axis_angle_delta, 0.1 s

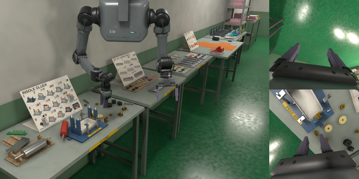R 176 -130 159, -7 -13 -99, -83 -55 13, 38. L 417 279 328, 34 8 -94, 2 100 10, 94. Base. Camera 1690 113 908, -92 -2 -38, -3 100 2

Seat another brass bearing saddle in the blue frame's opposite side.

right position: -0.6 0.4 -1.4; rotation: -0.07 0.24 0.97 21.4
left position: 0.0 0.0 0.0
base: 0.0 0.0 0.0
